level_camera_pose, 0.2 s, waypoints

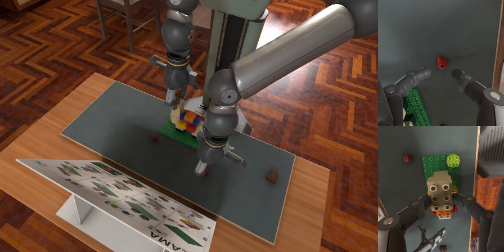R -11 529 489, 0 100 -1, 47 1 88, 26, tips 0 -22 144, 23 88 140, 0 21 146, -23 88 141. L 88 627 313, -1 100 0, -65 -1 -76, 29, tips 0 24 145, 23 -99 132, 0 -22 146, -23 -102 129. Base. Camera 688, 4 80 59, 100 -5 0
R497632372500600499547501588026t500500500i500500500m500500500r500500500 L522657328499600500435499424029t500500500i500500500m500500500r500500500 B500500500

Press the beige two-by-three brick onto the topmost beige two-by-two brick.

R497633372500600499547501588026t500499500m500500501r500501500 L522661328499600500435499424021t500495499i500498498m500508498r500501501
